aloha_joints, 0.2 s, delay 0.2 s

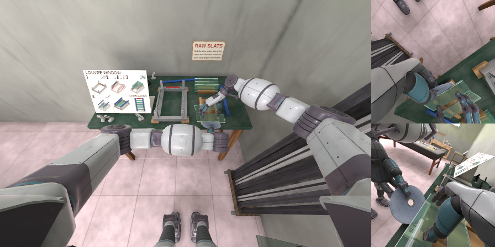R joints 69 37 -75 67 111 -74 -74, 675 -172 51, -20 1 -98, -10 99 3, 87, tips 21 3 153, 34 111 155, 9 110 155. L joints 59 14 -93 105 9 -83 -91, 560 -163 58, 96 -15 -24, 25 4 97, 1, tips 18 -46 153, 33 -65 154, 8 -70 155. Torso joints 556. Base. Head 0 54. Camera 112 5 726, 58 0 -81, 0 -100 0
[1.025, 0.240, -1.619, 1.832, 0.165, -1.447, -1.582, 0.01, 0.018, -0.046, 0.153, 0.033, -0.065, 0.154, 0.008, -0.070, 0.155, 1.209, 0.644, -1.318, 1.169, 1.942, -1.285, -1.293, 0.73, 0.021, 0.003, 0.153, 0.034, 0.111, 0.155, 0.009, 0.110, 0.155, 0.556, 0.000, 0.000, 0.000, 0.002, 0.951]

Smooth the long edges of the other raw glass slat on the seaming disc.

[1.031, 0.025, -1.620, 1.631, 0.157, -1.463, -1.572, 0.00, 0.021, -0.072, 0.143, 0.032, -0.057, 0.151, 0.006, -0.045, 0.139, 1.195, 0.621, -1.323, 1.121, 1.948, -1.296, -1.323, 0.76, 0.019, 0.006, 0.153, 0.034, 0.112, 0.155, 0.007, 0.121, 0.157, 0.554, 0.000, 0.000, 0.000, 0.002, 0.951]
